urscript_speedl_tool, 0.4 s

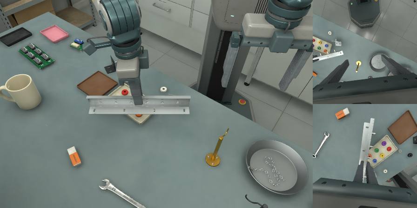R -53 503 451, 8 100 1, 0 0 100, 11. L 237 398 407, 0 100 0, 100 0 -10, 128. Camera 617, 0 76 65, 100 0 0

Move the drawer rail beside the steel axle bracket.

speedl(in_tool([-0.139, -0.055, 0.085, -0.04, 0.00, -0.54]), a=5) # right
rq_move(255) # right
speedl(in_tool([0.000, 0.000, 0.000, 0.00, 0.00, 0.00]), a=5) # left
rq_move(0) # left
